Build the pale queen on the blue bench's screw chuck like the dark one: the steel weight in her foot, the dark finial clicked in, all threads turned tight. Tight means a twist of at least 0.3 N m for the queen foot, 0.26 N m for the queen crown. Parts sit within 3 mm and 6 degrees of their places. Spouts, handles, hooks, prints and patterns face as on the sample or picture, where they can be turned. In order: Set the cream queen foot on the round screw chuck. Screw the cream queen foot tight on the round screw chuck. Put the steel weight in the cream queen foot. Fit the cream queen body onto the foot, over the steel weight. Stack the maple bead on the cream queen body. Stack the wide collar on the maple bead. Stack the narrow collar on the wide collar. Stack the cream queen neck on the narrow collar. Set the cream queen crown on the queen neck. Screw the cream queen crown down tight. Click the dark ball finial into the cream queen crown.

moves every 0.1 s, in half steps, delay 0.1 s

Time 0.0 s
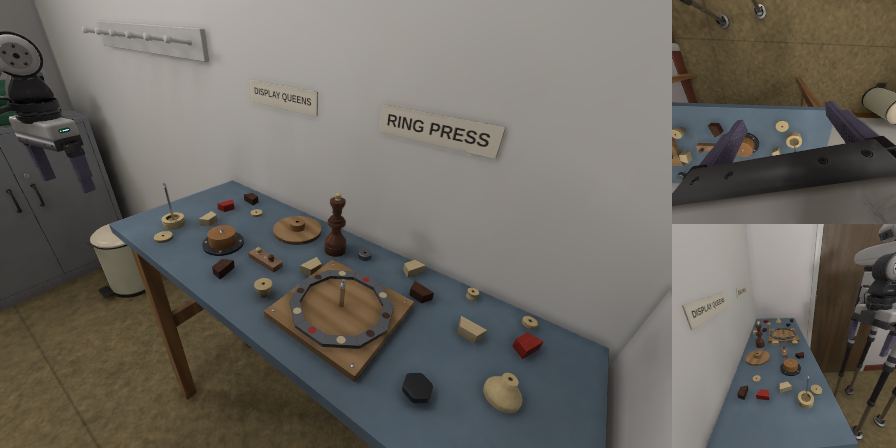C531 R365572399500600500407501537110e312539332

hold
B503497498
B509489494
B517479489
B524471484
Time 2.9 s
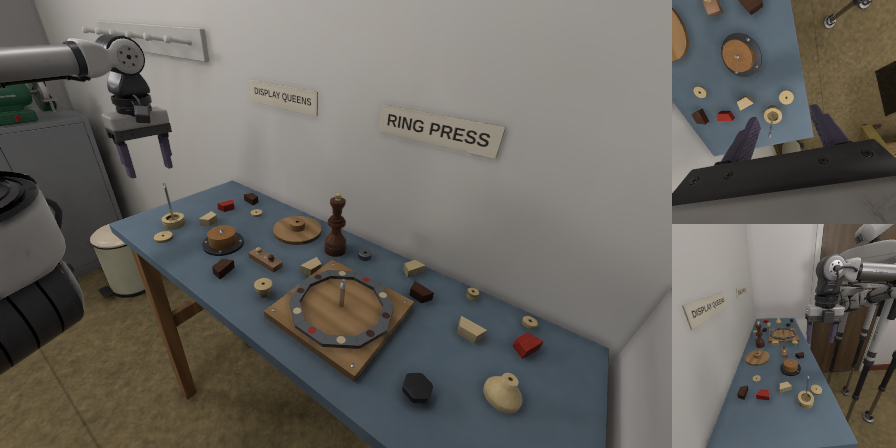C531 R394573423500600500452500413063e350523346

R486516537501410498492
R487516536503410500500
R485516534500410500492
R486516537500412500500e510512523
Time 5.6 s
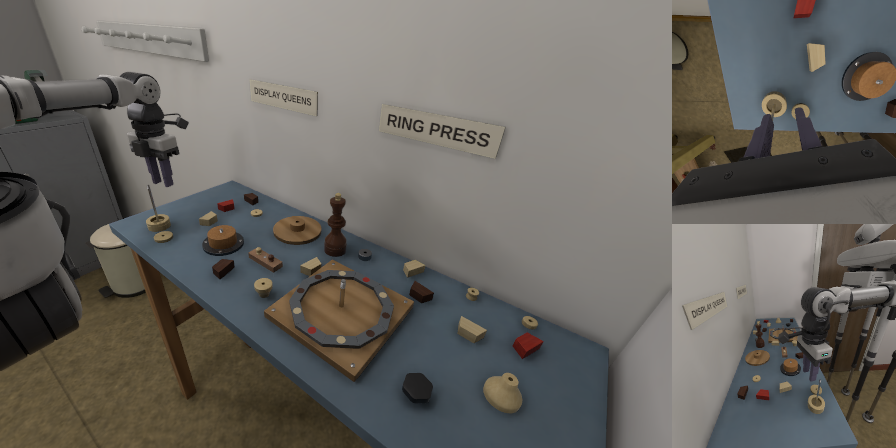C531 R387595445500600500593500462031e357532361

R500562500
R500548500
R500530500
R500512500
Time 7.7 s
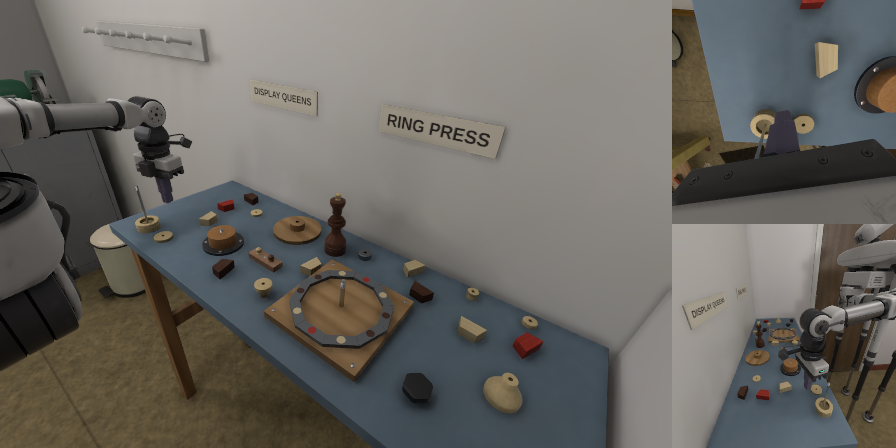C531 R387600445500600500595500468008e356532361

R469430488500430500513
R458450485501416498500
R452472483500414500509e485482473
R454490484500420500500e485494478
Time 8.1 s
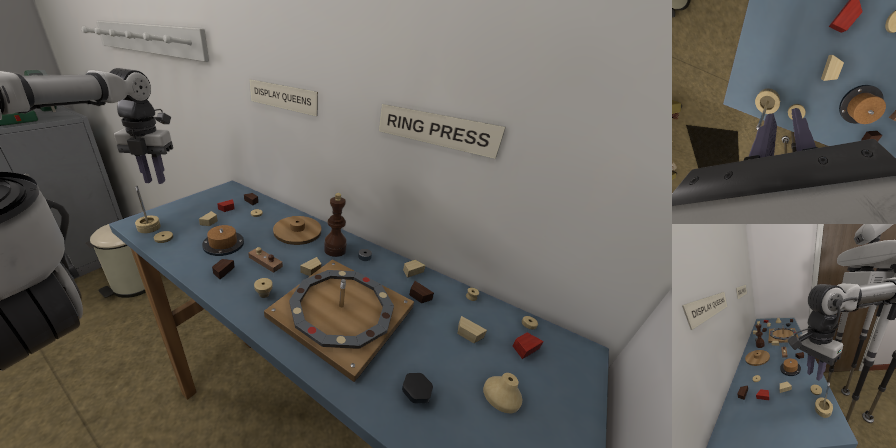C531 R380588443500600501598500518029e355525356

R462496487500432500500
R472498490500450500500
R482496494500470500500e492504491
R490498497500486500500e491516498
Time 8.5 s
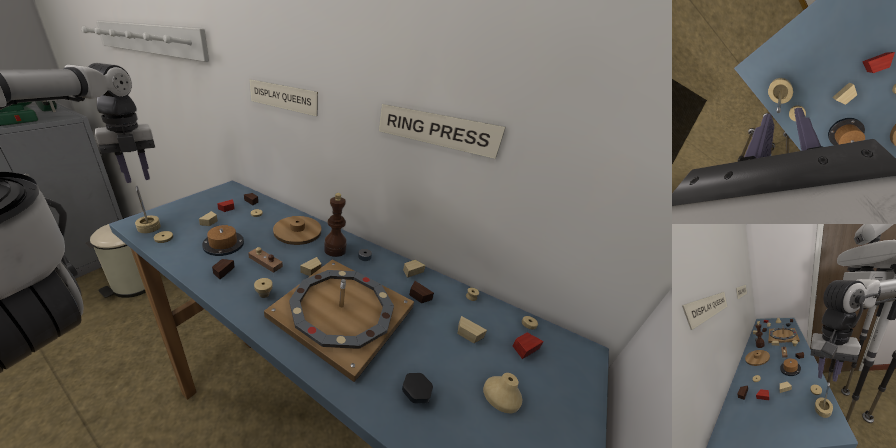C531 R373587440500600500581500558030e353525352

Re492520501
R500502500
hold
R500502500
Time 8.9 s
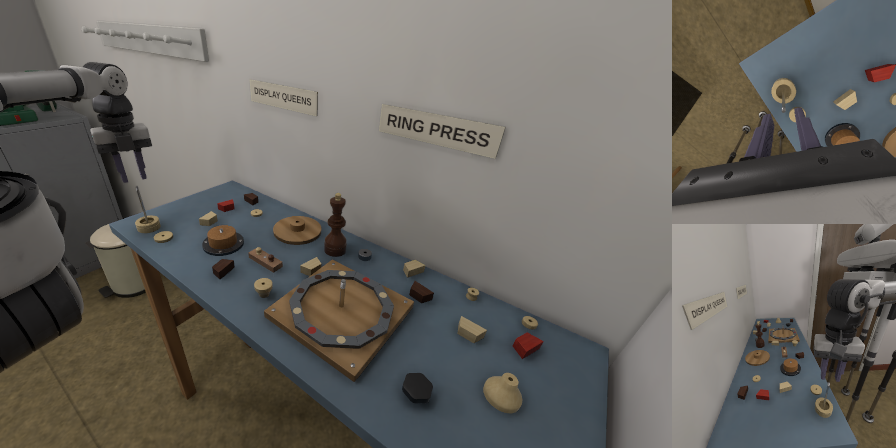C531 R372587440500600500579500561030e352527352

hold
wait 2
R500512500
R500526500
R500548500
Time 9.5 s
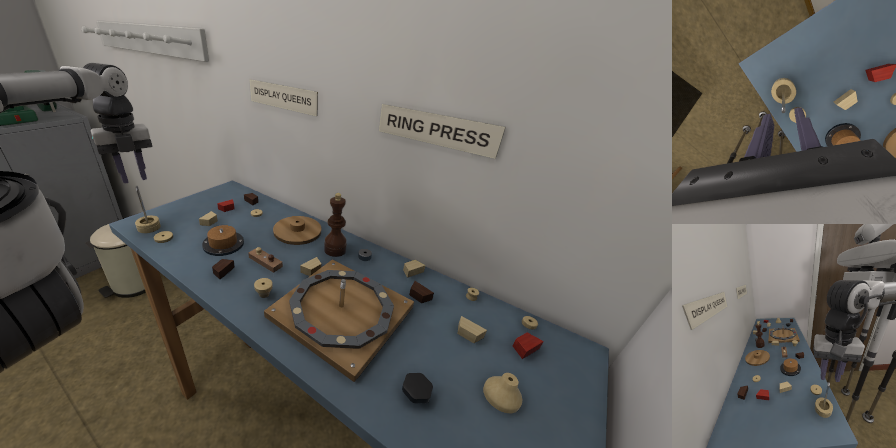C531 R372588440500600500579500561030e351528353

R500564500
R500572500
R500566500
R500550500
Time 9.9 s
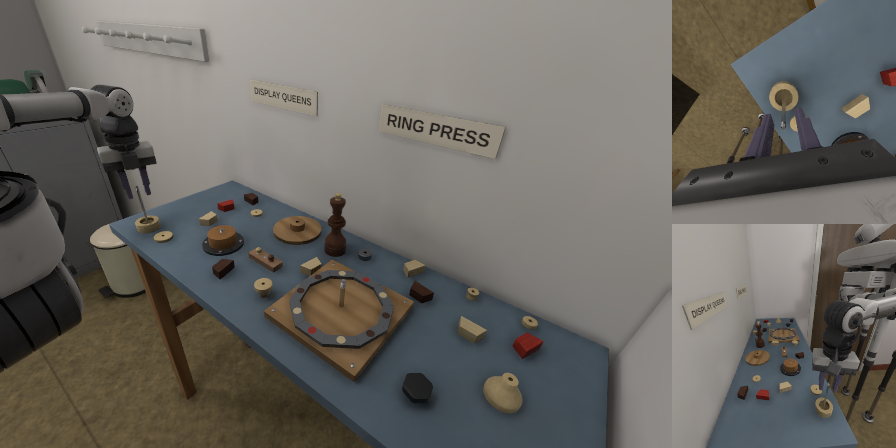C531 R372601440500600500579500561030e350535353

R500532500
R500516500
hold
R500500500
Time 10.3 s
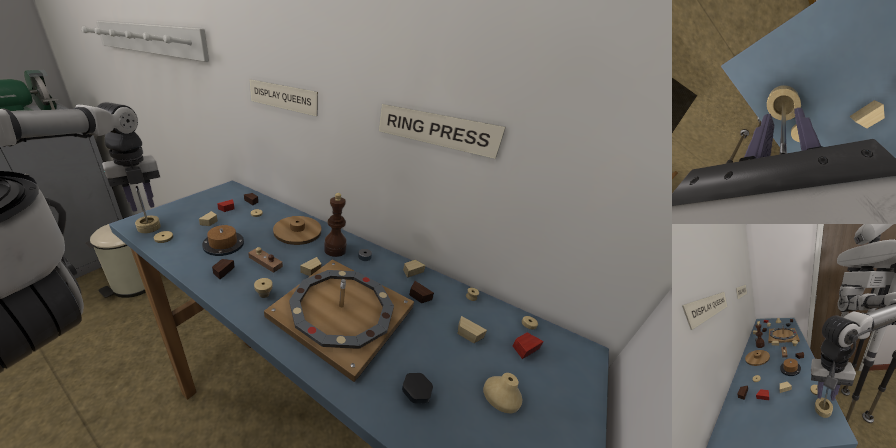C531 R372608440500600500579500561030e350537354

R500498500500500500470
hold
R500500500
hold
hold
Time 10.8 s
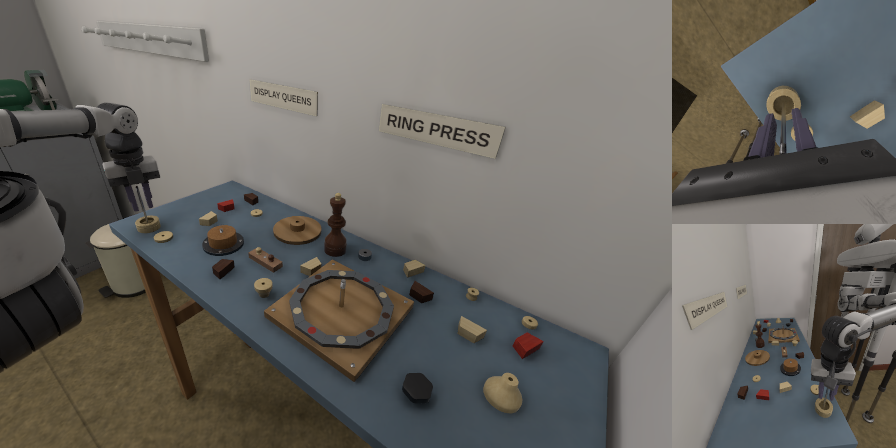C531 R372607440500600500579500561009e350537354

hold
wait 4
R501490498500498500500
R507478498500494500500
R526466493500480500500
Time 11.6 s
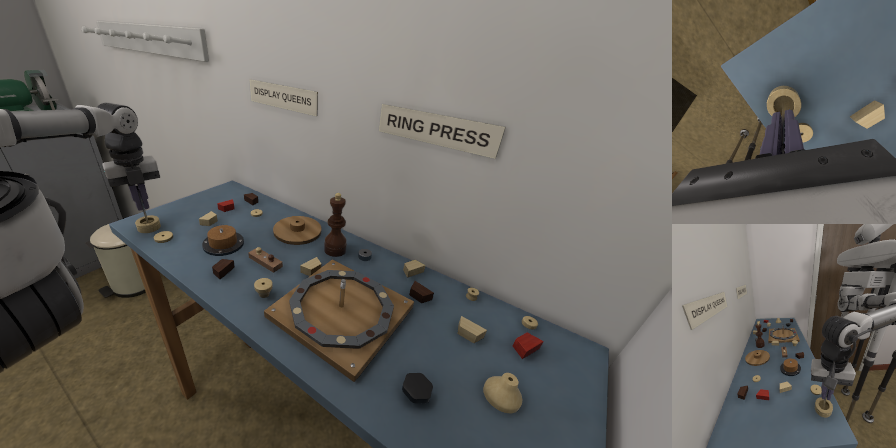C531 R372606439500600500578500562005e350536353

R550462486500468500500
R575468480500454500500
R593476476500444500500
R600482474500438500500
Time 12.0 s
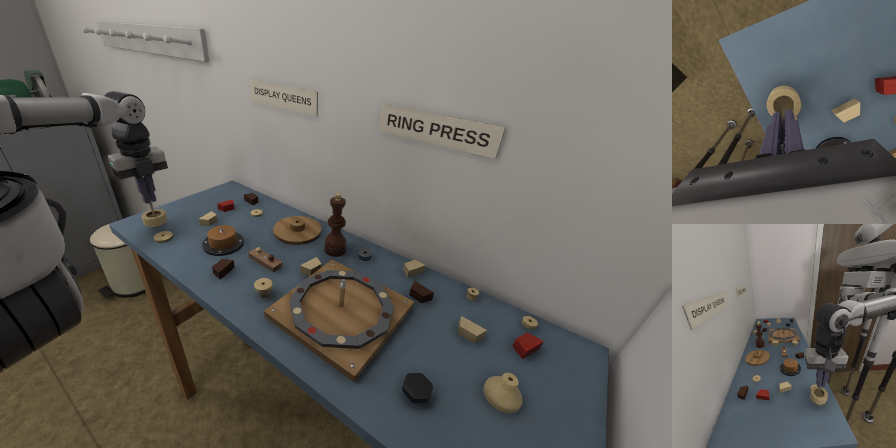C531 R384600436500600500559500580005e352529354

R601484473498438499500e519484515
R601486473500438497500e517500521
R601486473501438498500e520498523
R601484473500438500500e523502529
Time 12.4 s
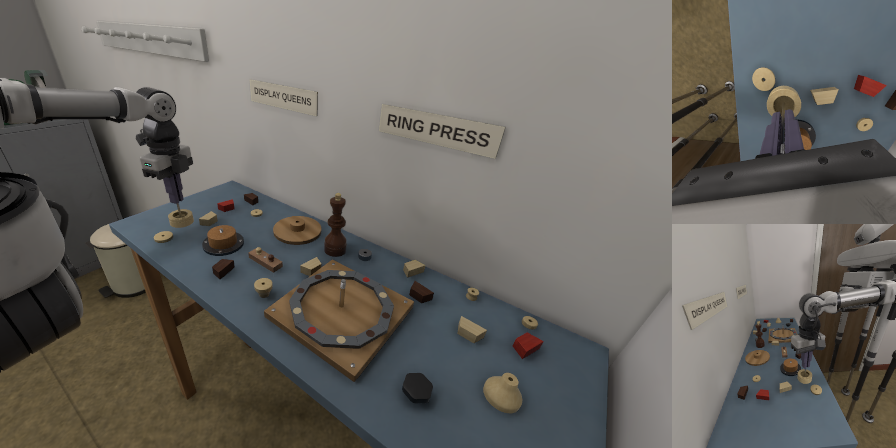C531 R405596431500600500519500598005e356526358

R599484471500438500500e528500532
R588488475498444499500
R575488480501452498500
R552490485500466500500
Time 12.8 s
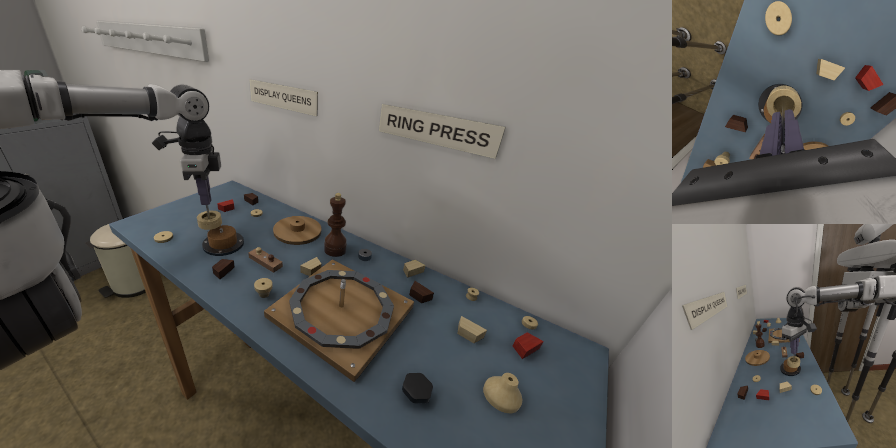C531 R425593426500600500478500597005e363524364

R533492490500480500500
R515496497498490499500
hold
hold
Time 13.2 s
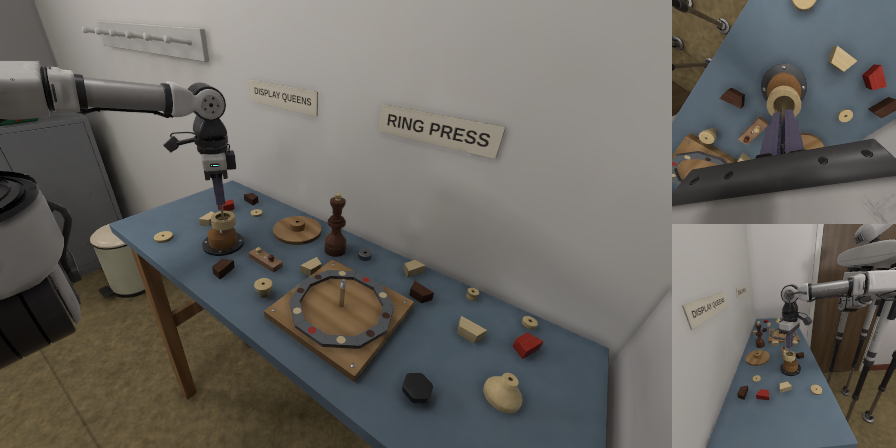C531 R431592425500600500464500593005e365522365

hold
R500502500
hold
hold
hold
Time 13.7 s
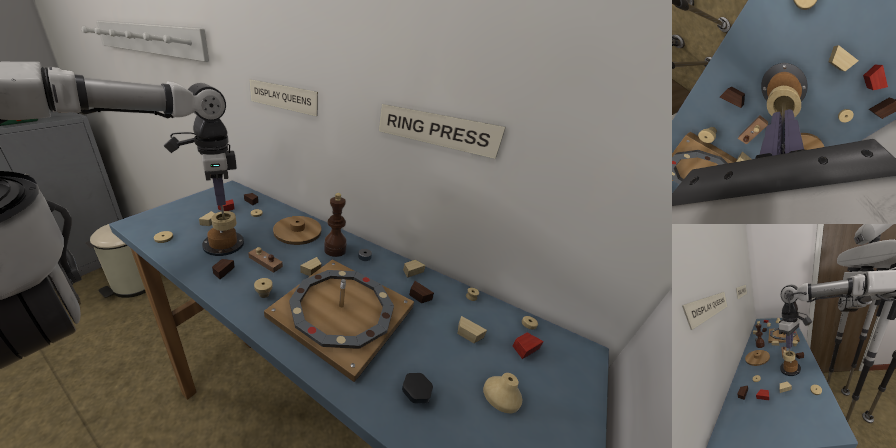C531 R431592425500600499465500594005e365522366

R497500500
R494502501
R490504500
R490506500
R490506500
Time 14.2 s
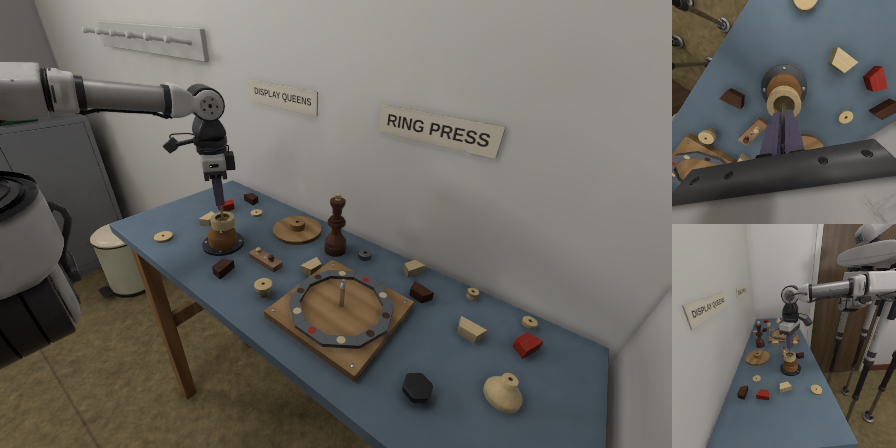C531 R430593425500600499465500594005e364523365

R493506499
R496506499
R497506500
R500506500
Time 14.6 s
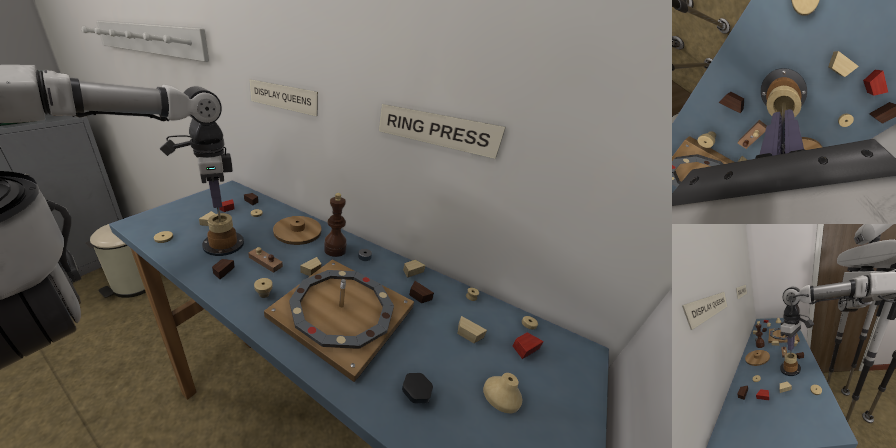C531 R428594425500600499465500594005e363523364

R500506500
R500508500
R500510500
R500510500
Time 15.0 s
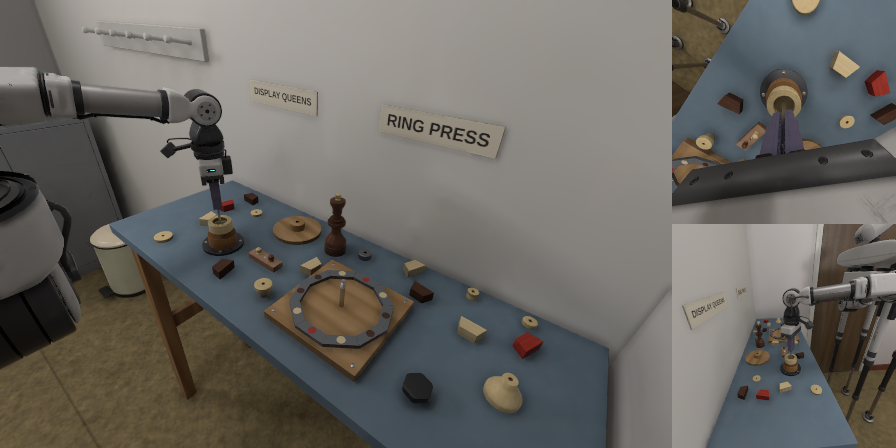C531 R428596425500600499465500594005e363524365

R500510500
hold
hold
R500506500500546500500
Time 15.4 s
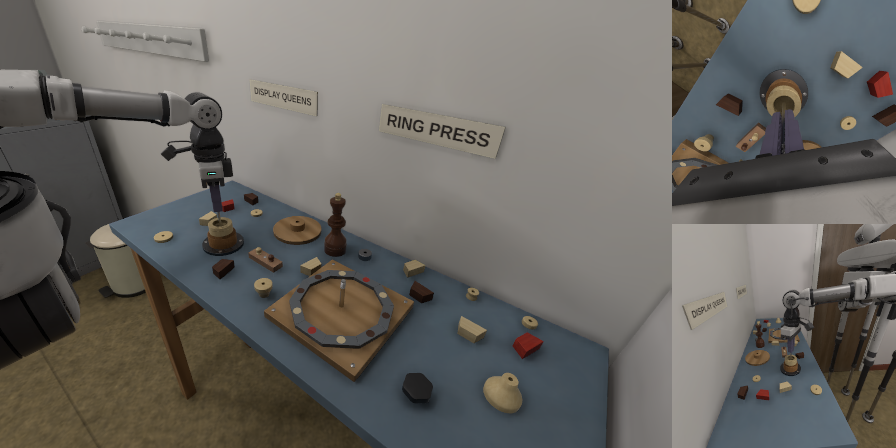C531 R428597425500600499465501594005e363524365

R500506500500592500500
R500506500500614500500
R500506500500618500500
R499506502500618500500
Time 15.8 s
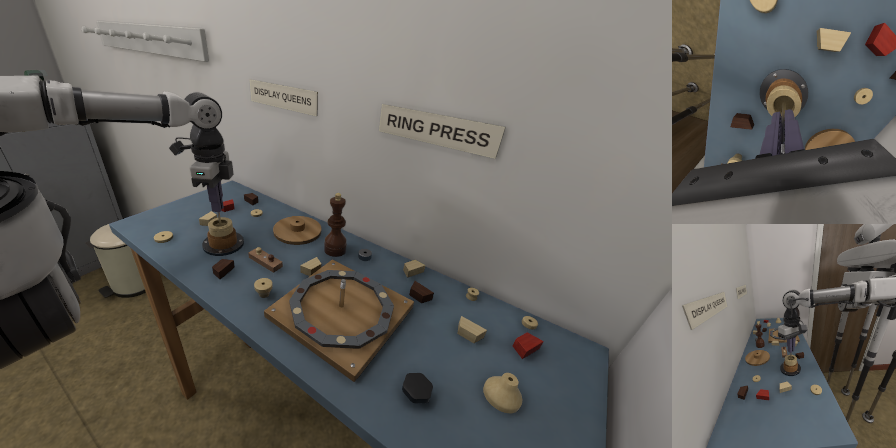C531 R428597425500600500525500597005e362529366

R499506502500618500500e492532504
R499506502500618500500
R500506500500618500500
R500506500500616500500
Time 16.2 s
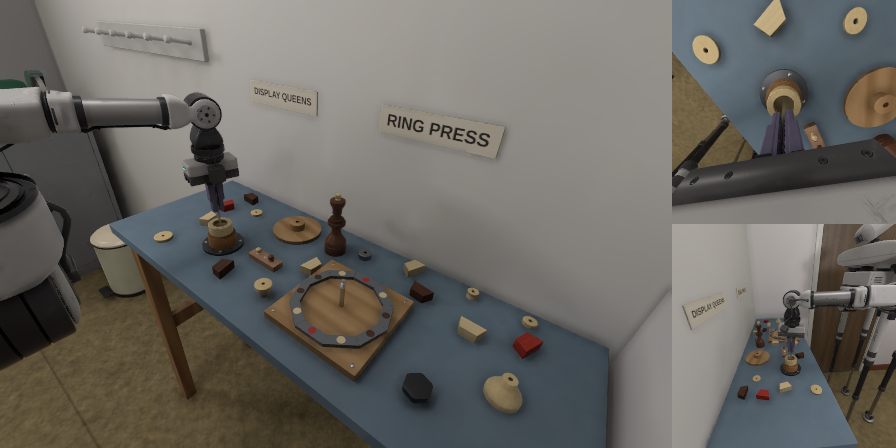C531 R428597424500600500589500546005e361535366

R500506500500616500500
R499506502500618500500
R499506502499618502500
R500506500500618503500
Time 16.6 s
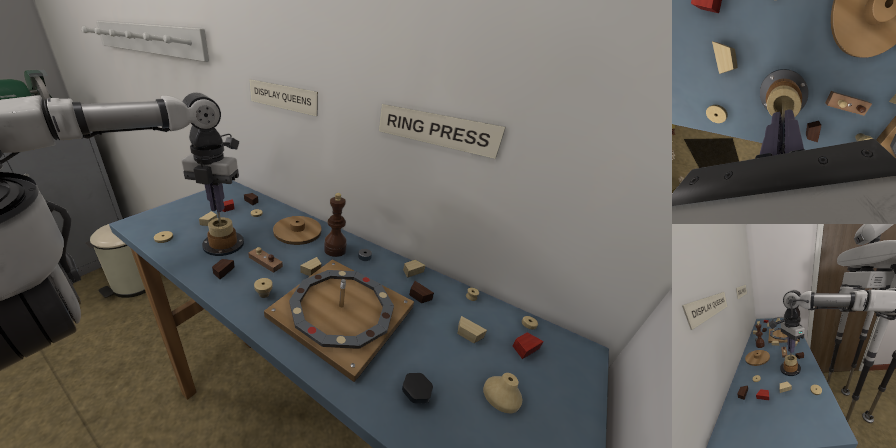C531 R428597424500600500594500465005e360539367

R500506500500618503500
R500506500500618503500
R500506500500618503500e499524504
R500506500500618503500
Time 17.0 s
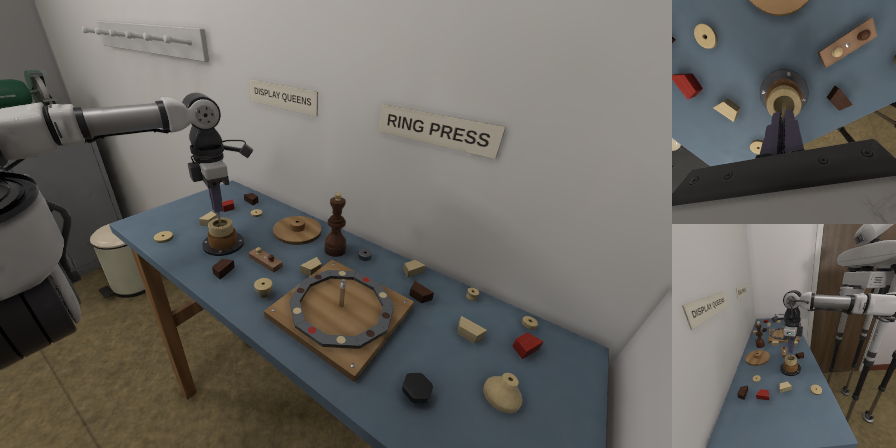C531 R428597425501600500537500407005e359543367

R500506500500618503500
R500506500500616503500
R500506500502616501500
R500506500502618501500
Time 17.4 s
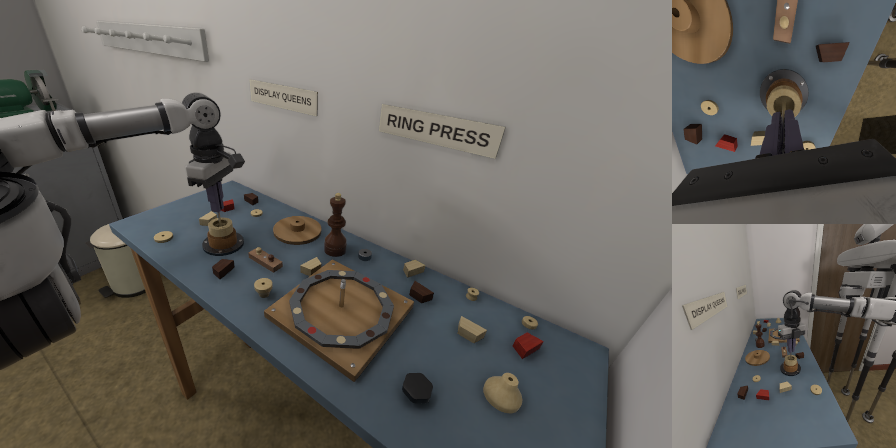C531 R428597425501600499456500410005e359546368

R500506500502618501500
R500506500502618501500
R500506500502618501500
R500506500502618501500
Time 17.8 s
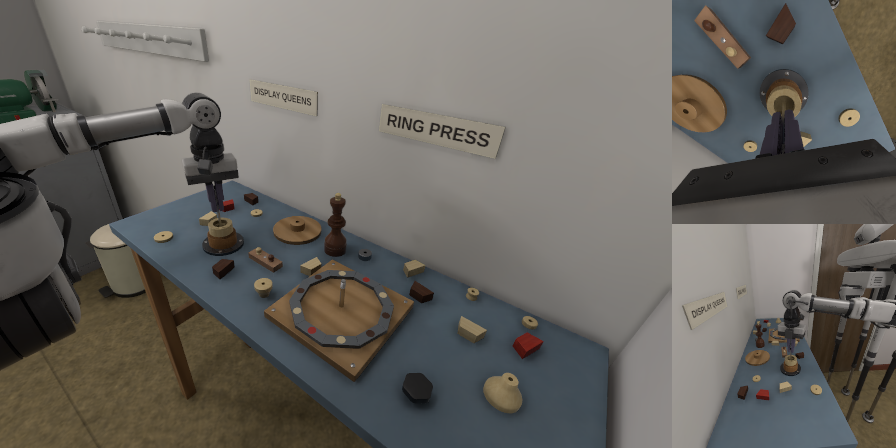C531 R428597425501600499404500472005e360548368

R500506500502618501500
R500506500502618501500
R500506500502610501500
R498506499502572501500
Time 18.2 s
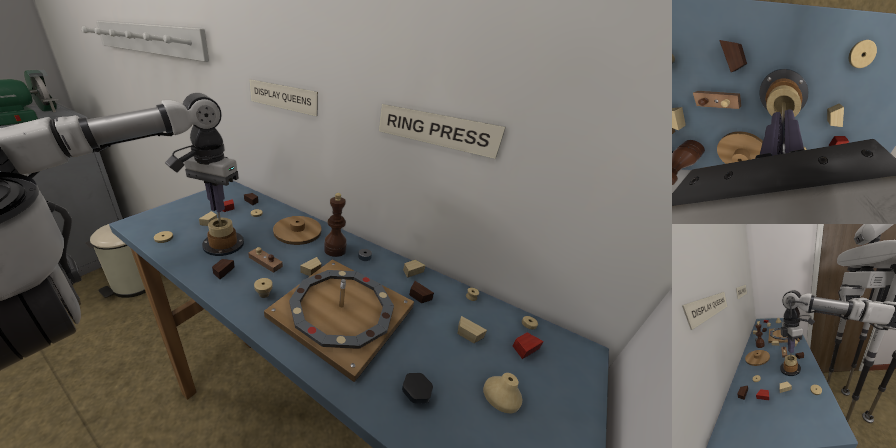C531 R428597425500600499415500552005e360549369

hold
hold
hold
R498506499500502500511
hold
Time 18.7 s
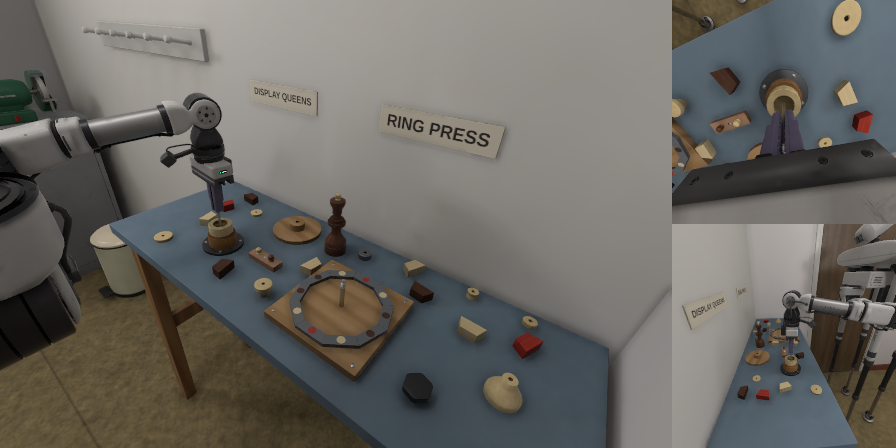C531 R429597425500600499428500569005e360549369

hold
hold
hold
hold
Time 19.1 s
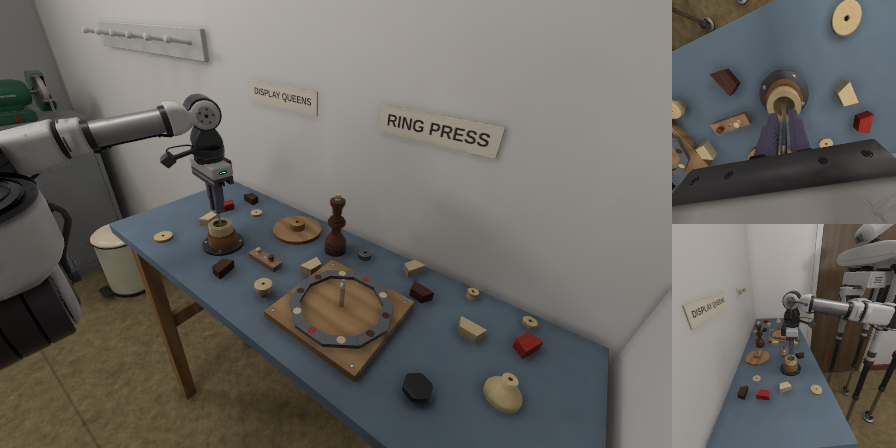C531 R428598424500600499428501570016e360550369

R500500500502474501500e498502499
R502500501502430501500
R502500501501398498500
R500498500501386498500
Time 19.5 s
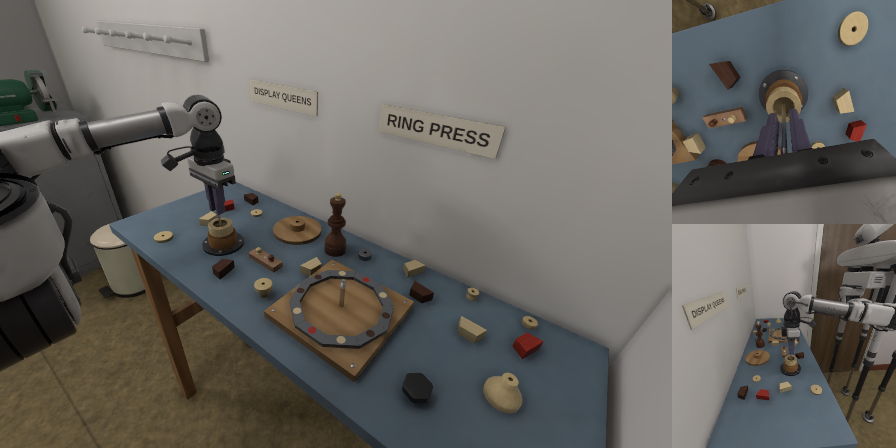C531 R428598425500600500410500543016e360549369

R498498499500384500500
R500500500500384500500
R502500501501384498500e500498500
R500500500501384498500
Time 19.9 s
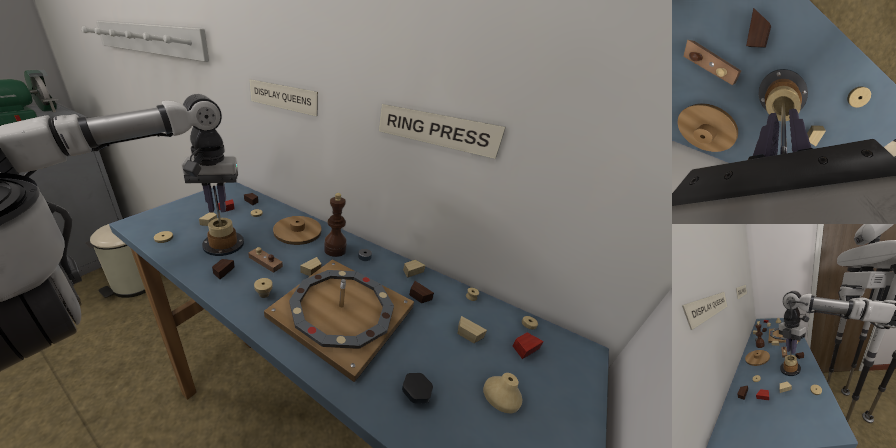C531 R428598425500600500407500463016e360547368

R500500500501384498500
R500500500500384500500
R500498500498384499500
R500498500501384498500
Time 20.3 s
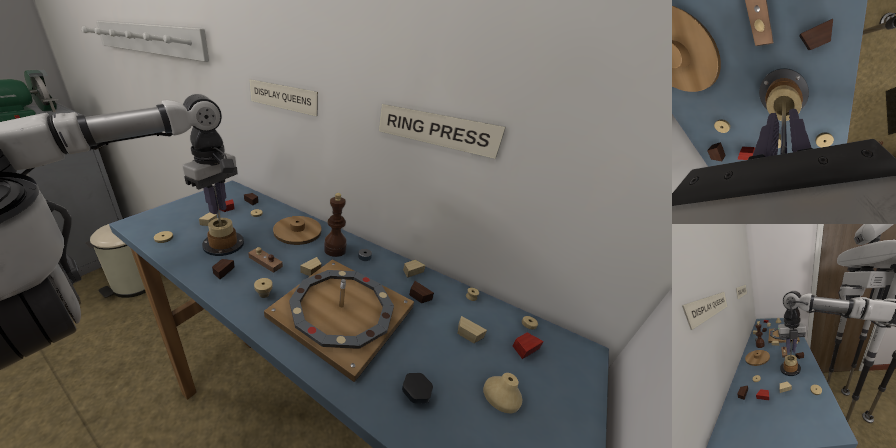C531 R428598425500600500465500406016e360545368

R499498502501384498500
R500500500501384498500
R500500500500384500500
R500500500500384500500
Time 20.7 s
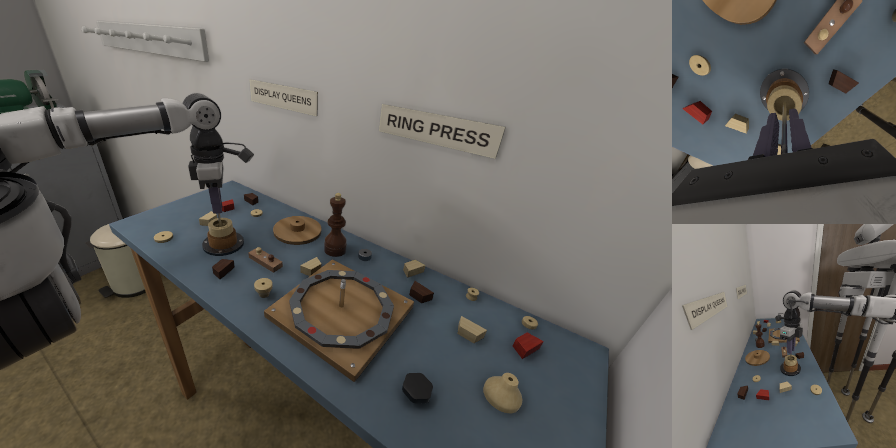C531 R428597425500600500546500411016e360541367

R500498500501384498500
R500500500501384498500
R500500500500384500500
R500500500500384500500e503488500
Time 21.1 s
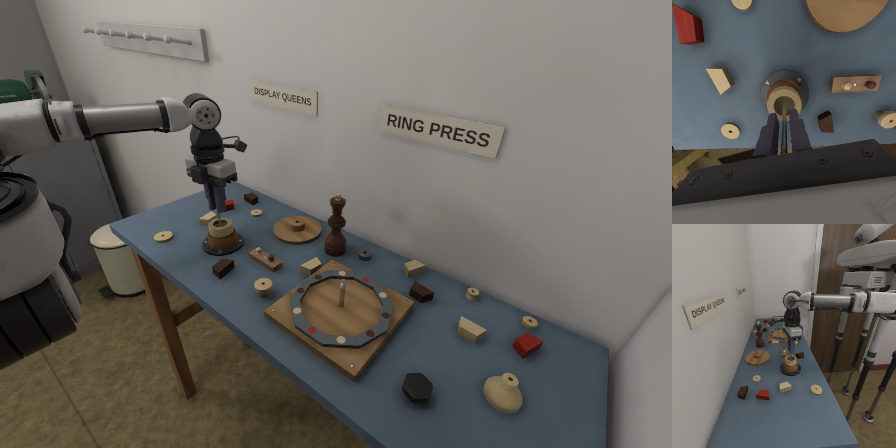C531 R428597425500600500597500475016e360537367

R500498500501384498500
R500500500501384498500
R500500500500384500500
R501498498500384500500
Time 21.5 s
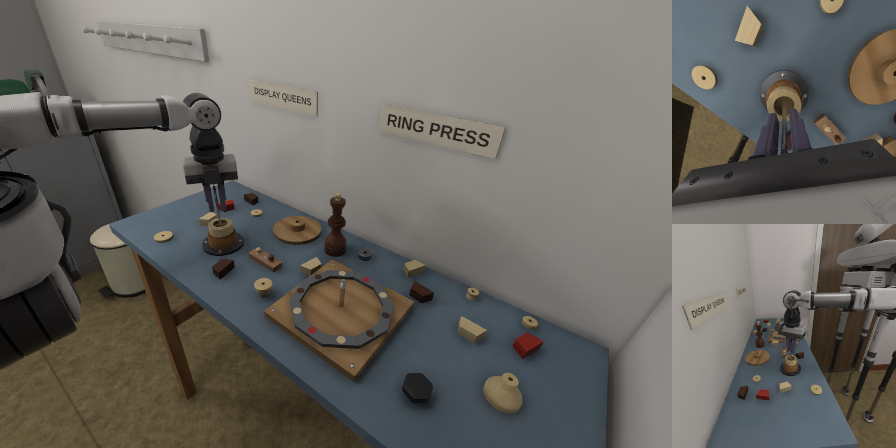C531 R428597425500600500583500555016e361533366

R500498500500384500500
R500500500501384498500
R500500500501384498500
R500500500500384500500
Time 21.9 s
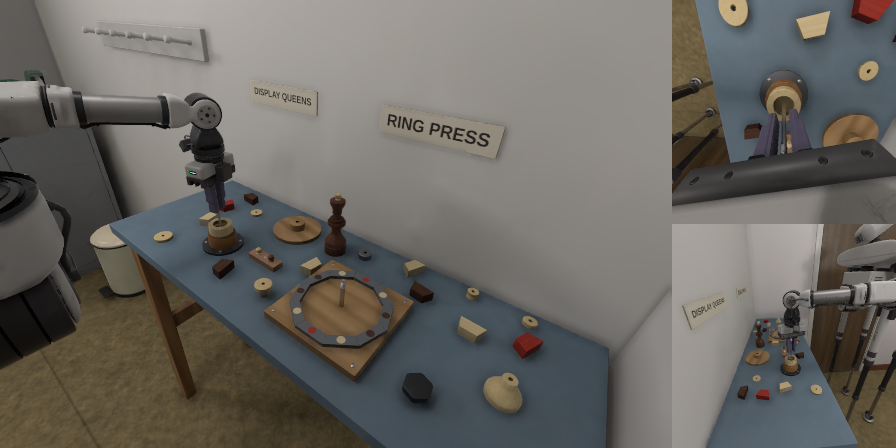C531 R428597425500600500515500599016e362527365

R500498500500410500500
R500498500500454500500
R500500500
hold
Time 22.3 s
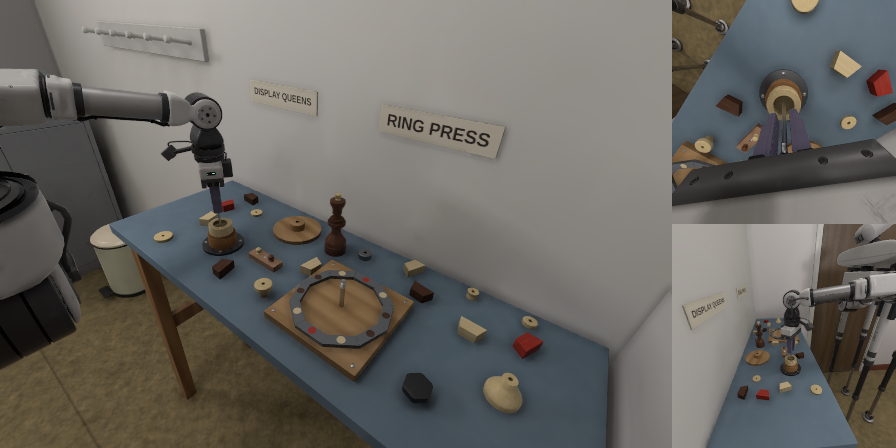C531 R428597425500600500464500593016e364524365

R500500500500500500484
hold
hold
hold
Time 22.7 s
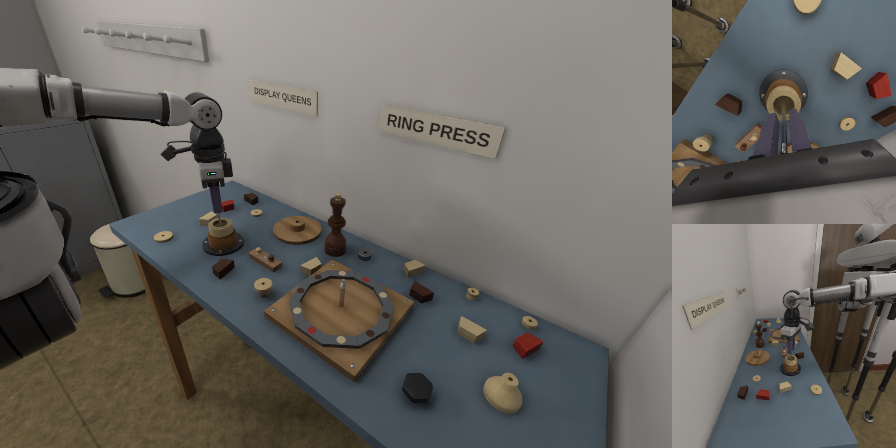C531 R428597425500600500464500593006e364524365

hold
hold
R500500500500526500500
R500500500500570500500e492524504
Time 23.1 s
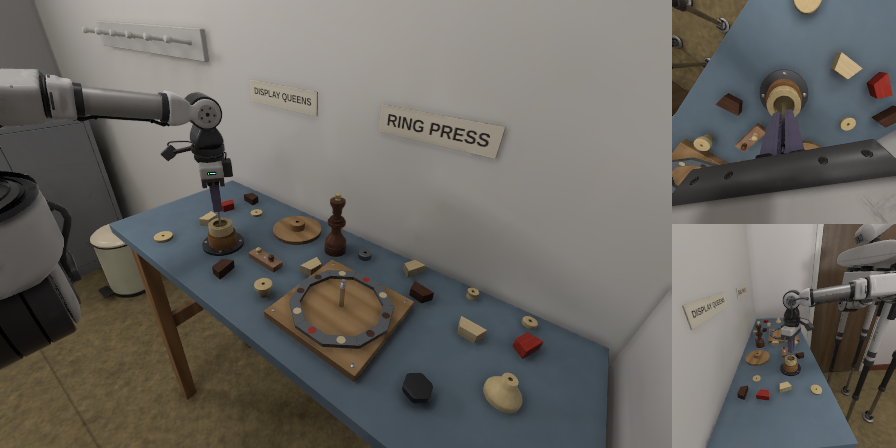C531 R428597425500600499470501595005e363524365

R500500500500602500500
R500500500500614500500
R500500500500616500500
R500500500500616500500
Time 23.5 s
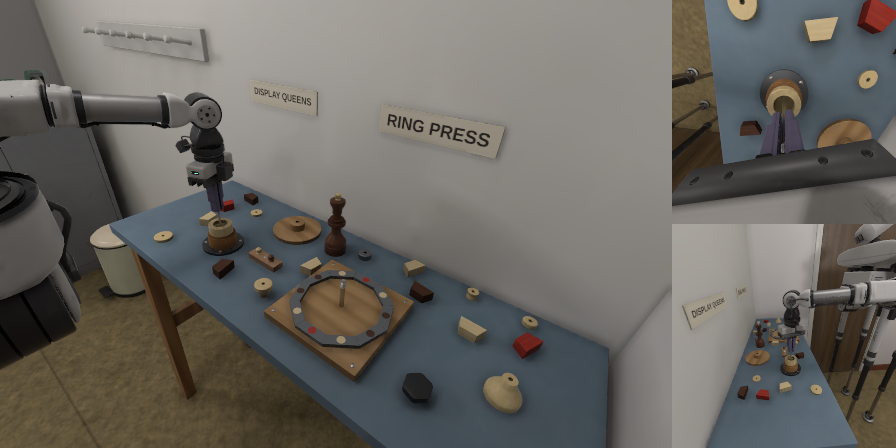C531 R428597425500600500545500589005e362530366

R500500500500616500500
R500500500500616500500
R500500500500616500500
R500500500500616500500
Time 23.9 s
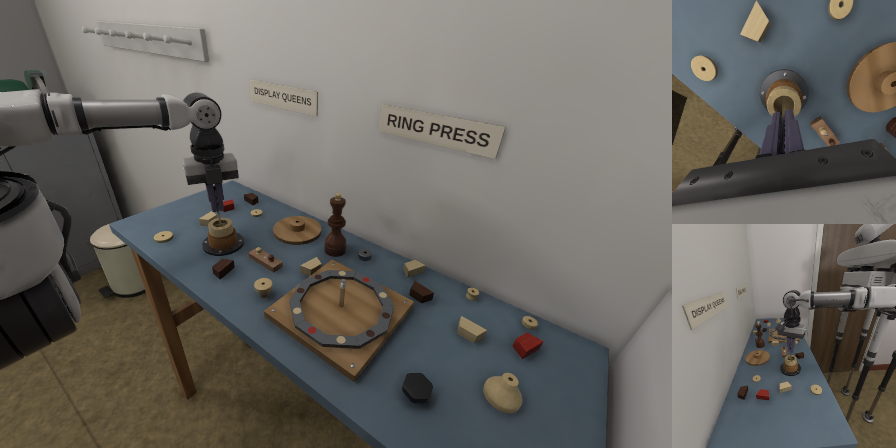C531 R428597425500600500596500526005e360535366

R500500500500616500500e496528505
R500500500499616502500
R500500500500616503500
R500500500500616503500
